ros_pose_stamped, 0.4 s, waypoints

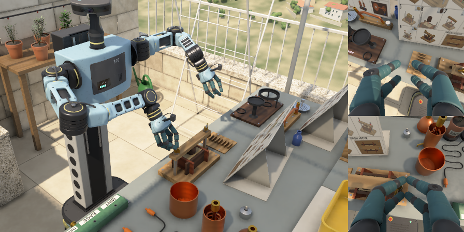R 500 -27 183, 57 7 -82, 12 -99 0, 0, tips 18 -6 130, 19 8 130, -19 4 129, -19 -11 129. L 437 389 240, 51 22 -83, 32 -95 -5, 20, tips 19 18 131, 19 -18 131, -19 -18 131, -19 18 131. Base. Camera 1180 -890 1008, -52 67 -53, 78 63 3
right_pose: {position: {x: 0.5002, y: -0.0272, z: 0.1826}, orientation: {x: -0.952, y: -0.059, z: -0.299, w: 0.018}}
right_gripper: {position: 0.0000}
right_thumb: {thumb_x: 0.0184, thumb_y: -0.0060, thumb_z: 0.1301}
right_index: {index_x: 0.0186, index_y: 0.0076, index_z: 0.1300}
right_middle: {middle_x: -0.0186, middle_y: 0.0039, middle_z: 0.1293}
right_ring: {ring_x: -0.0186, ring_y: -0.0108, ring_z: 0.1293}
left_pose: {position: {x: 0.4368, y: 0.3890, z: 0.2400}, orientation: {x: -0.946, y: -0.148, z: -0.279, w: 0.071}}
left_gripper: {position: 0.0203}
left_thumb: {thumb_x: 0.0187, thumb_y: 0.0184, thumb_z: 0.1307}
left_index: {index_x: 0.0186, index_y: -0.0181, index_z: 0.1311}
left_middle: {middle_x: -0.0186, middle_y: -0.0181, middle_z: 0.1310}
left_ring: {ring_x: -0.0186, ring_y: 0.0181, ring_z: 0.1309}
base: {forward: 0.0000, left: 0.0000, turn_left: 0.000}

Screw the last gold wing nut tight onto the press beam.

right_pose: {position: {x: 0.5054, y: -0.0178, z: 0.1884}, orientation: {x: -0.993, y: 0.024, z: -0.117, w: 0.004}}
right_gripper: {position: 0.0283}
right_thumb: {thumb_x: 0.0184, thumb_y: -0.0226, thumb_z: 0.1311}
right_index: {index_x: 0.0186, index_y: 0.0225, index_z: 0.1311}
right_middle: {middle_x: -0.0186, middle_y: 0.0196, middle_z: 0.1313}
right_ring: {ring_x: -0.0186, ring_y: -0.0201, ring_z: 0.1312}
left_pose: {position: {x: 0.4373, y: 0.3885, z: 0.2400}, orientation: {x: -0.947, y: -0.144, z: -0.279, w: 0.071}}
left_middle: {middle_x: -0.0186, middle_y: -0.0181, middle_z: 0.1311}
left_ring: {ring_x: -0.0186, ring_y: 0.0182, ring_z: 0.1308}
base: {forward: 0.0002, left: 0.0002, turn_left: 0.000}
